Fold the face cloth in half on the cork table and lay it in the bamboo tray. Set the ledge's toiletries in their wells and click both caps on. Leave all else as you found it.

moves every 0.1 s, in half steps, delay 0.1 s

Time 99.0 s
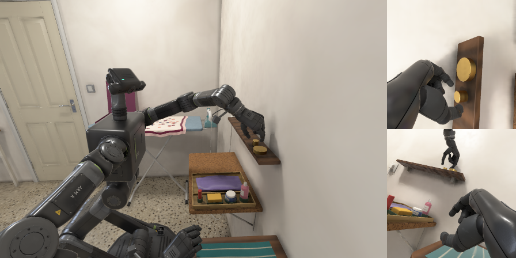C522 R498644355557549566549415521021t515522624i515572625m506543574r490540566l479539560e418581302 L563580416535587536427500568025t515481624i515426625m506457574r490460566l479461560e491554482

L502510507
L499502504
hold
Lt500497500i500502500
Lt500492500i500508500
L499498501t500488500i500511500
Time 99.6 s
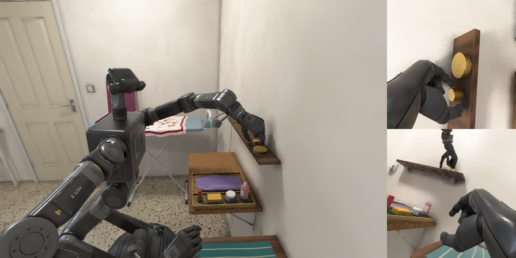C522 R498644355557549566549415521021t515522624i515572625m506543574r490540566l479539560e418581302 L564584417535587536427500568023t515480624i515426625m506457574r490460566l479461560e491555484

Lt500489500i500511500
Lt500490500i501511500
Lt500500499i500503499l500500499
Lt501492497i502510496m500500498r500500498l500500498
Lt502484494i503516493m500500497r500500497l501500497
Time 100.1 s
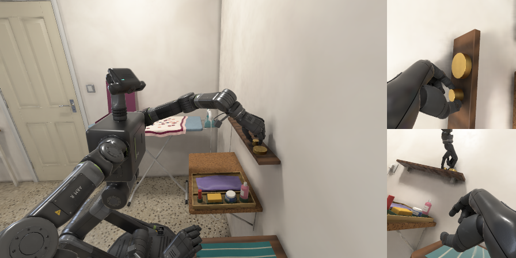C522 R498644355557549566549415521021t515522624i515572625m506543574r490540566l479539560e418581302 L564584417535587536427501568011t515472625i515436626m506457574r490460566l478461560e491555484

L499496504t502481494i502517494
L497482503t502481494m500500497r500500497l501499497
L493468502i502516495m500500497r500500497
L484466502m500500497l501500498
L479470502i503517494m500500497r500500497l500500498
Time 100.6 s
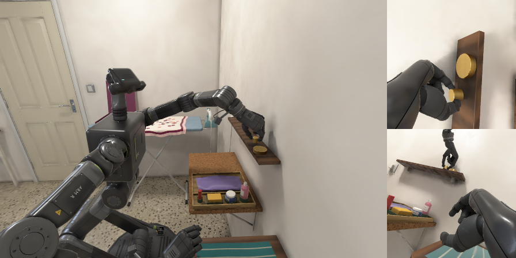C522 R498644355557549566549415521021t515522624i515572625m506543574r490540566l479539560e418581302 L564580417535587536427501568009t515470624i515437625m507456569r490460562l479460556e491554483

L484480502
Lm500500497r500500497l500500498
Lm500500497r500499497l500499498
hold
L494500503m500499498
L469498501
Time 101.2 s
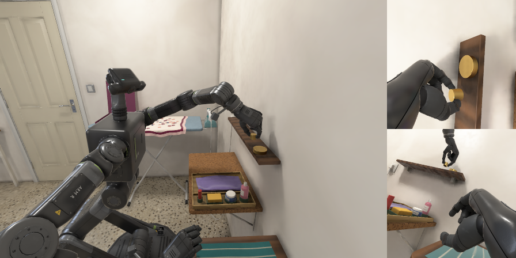C522 R498644355557549566549415521021t515522624i515572625m506543574r490540566l479539560e418581302 L561577417535587536427501568009t515470624i516437625m507456565r490459557l479460552e490552484

L439498501m500499498r499499499l500499499
L415502500
L407512500e495482528
L428542498501500501500r500498499e501498517
L459576497e510522507
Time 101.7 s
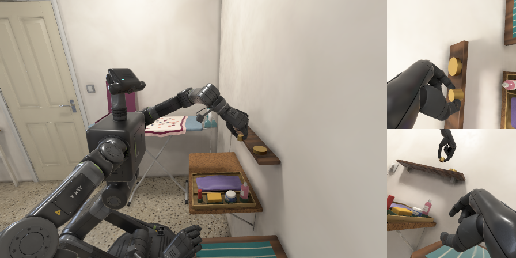C522 R498644355557549566549415521021t515522624i515572625m506543574r490540566l479539560e418581302 L545578417535586536427501569009t515470624i516437625m507455562r490458556l478458551e490549491

L491598497e517540499
L511600500e518548498
L521600501500500503500e517550497
L521598501
L524598501
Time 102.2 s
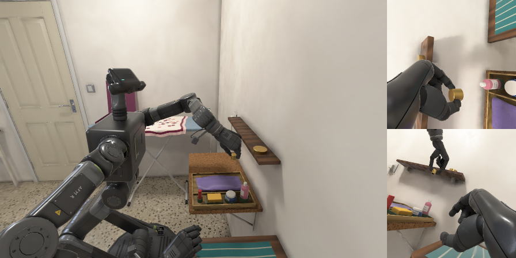C522 R498644355557549566549415521021t515522624i515572625m506543574r490540566l479539560e418581302 L543603416534587537427499568009t515470624i516437625m507455562r490457556l478458551e493559493

L531594499
L552572497e511572483
L569550496500500500500e508580474
L551542498e504564479
L521540501e501538487
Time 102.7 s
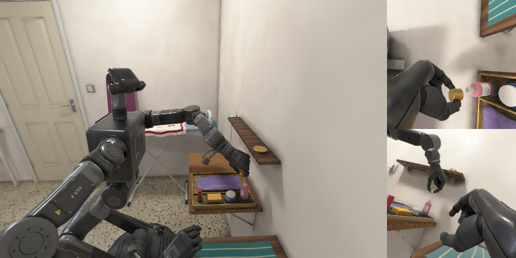C522 R498644355557549566549415521021t515522624i515572625m506543574r490540566l479539560e418581302 L555624415533587537427498568009t515470624i516437625m507455562r490457556l478458551e497577489

L501522501
hold
hold
L499498501
L500500503
